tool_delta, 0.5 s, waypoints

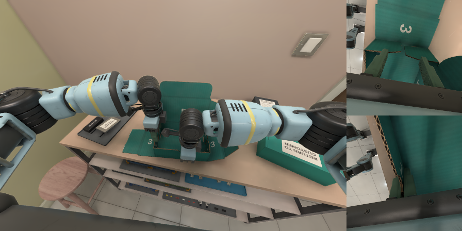R 53 461 223, 0 100 0, 11 0 99, 3. L -69 399 309, 2 100 2, 12 -2 99, 63. Base. Head 6 44. Camera 480, 0 70 72, 100 0 0

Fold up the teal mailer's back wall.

R499503500499500502523 L502502509501501500499 B500500500 E500499
